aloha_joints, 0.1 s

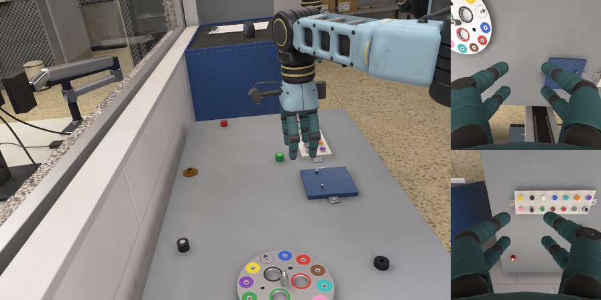R joints 19 126 -21 130 -61 70 112, 327 -378 238, 0 0 -100, 0 100 0, 40, tips 19 -27 132, 19 30 132, -19 30 132, -19 -30 132. L joints 95 42 -91 107 -86 90 -22, 445 128 196, 0 -1 -100, 4 -100 1, 40, tips 19 27 131, 19 -29 132, -19 -29 132, -19 29 132. Torso joints 657. Base. Camera 540 767 531, 7 -88 -46, -99 -2 -11
[1.651, 0.725, -1.595, 1.875, -1.502, 1.574, -0.382, 0.36, 0.019, 0.027, 0.131, 0.019, -0.029, 0.132, -0.019, -0.029, 0.132, -0.019, 0.029, 0.132, 0.324, 2.204, -0.368, 2.261, -1.073, 1.223, 1.950, 0.36, 0.019, -0.027, 0.132, 0.019, 0.030, 0.132, -0.019, 0.030, 0.132, -0.019, -0.030, 0.132, 0.657, 0.000, 0.000, 0.000]

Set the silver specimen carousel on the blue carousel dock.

[1.603, 0.845, -1.630, 1.878, -1.565, 1.529, -0.485, 0.29, 0.019, 0.023, 0.131, 0.019, -0.023, 0.132, -0.019, -0.023, 0.132, -0.019, 0.023, 0.132, 0.323, 2.204, -0.366, 2.262, -1.074, 1.223, 1.951, 0.29, 0.019, -0.023, 0.131, 0.019, 0.024, 0.131, -0.019, 0.024, 0.131, -0.019, -0.024, 0.131, 0.657, 0.000, 0.000, 0.000]
